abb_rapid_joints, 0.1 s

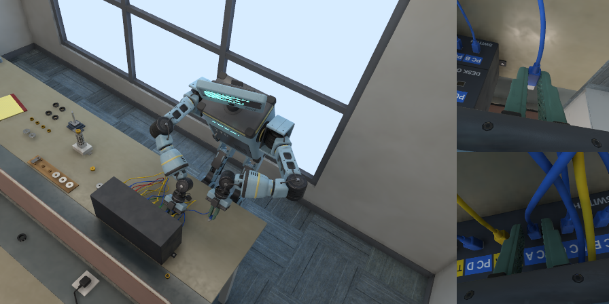R joints 123 1 -123 78 56 -56 98, 645 6 53, 63 -1 -78, 0 100 -1, 22. L joints 125 47 -95 114 70 -78 69, 554 207 181, 42 0 -91, 1 100 0, 13. Torso joints 379. Base. Camera 1344 619 1568, -62 -30 -72, -55 83 12
T_ROB_R: MoveAbsJ [123.3,1.4,-123.3,77.8,56.3,-55.7,97.7], vmax, fine, tool0;
T_ROB_R: g_MoveTo 22.2;
T_ROB_L: MoveAbsJ [124.8,47.2,-95.4,113.6,70.0,-77.8,68.6], vmax, fine, tool0;
T_ROB_L: g_MoveTo 12.8;
Set_torso [378.8];
Set_base [0.0,0.0,0.0];

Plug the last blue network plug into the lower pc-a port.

T_ROB_R: MoveAbsJ [123.3,1.4,-123.2,77.4,56.8,-55.5,97.1], vmax, fine, tool0;
T_ROB_R: g_MoveTo 28.1;
T_ROB_L: MoveAbsJ [124.8,47.2,-95.4,113.6,70.0,-77.8,68.5], vmax, fine, tool0;
T_ROB_L: g_MoveTo 0.0;
Set_base [-0.2,0.0,0.0];
